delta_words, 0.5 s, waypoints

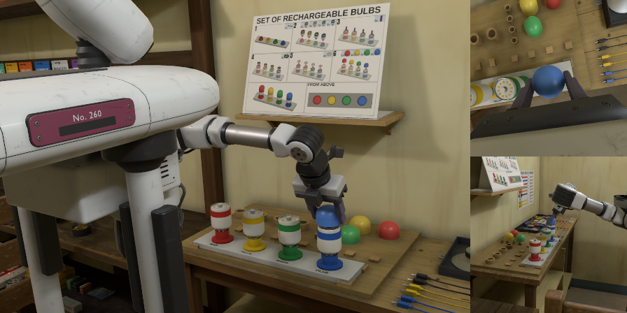R 195 416 1071, 27 88 38, 81 0 -58, 58. Base. Camera 1378, -2 23 97, 100 6 0

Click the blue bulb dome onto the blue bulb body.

R right 1 down 5 away 1 tipaway 0 close 8 B500500500
